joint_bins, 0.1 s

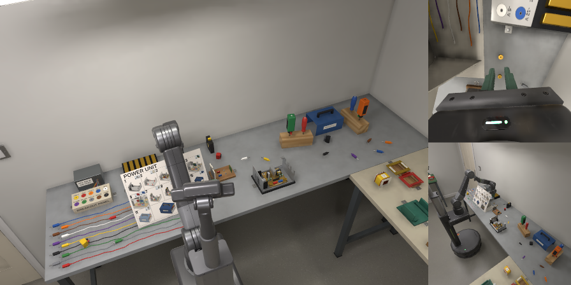R joints -1 46 70 0 64 79, 640 -55 140, 0 0 -100, 98 21 0, 21. Torso joints 502. Base. Camera -722 110 1470, 71 -20 -67, -34 -94 -8

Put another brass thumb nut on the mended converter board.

128 133 129 128 123 127 49 128 128 128 128
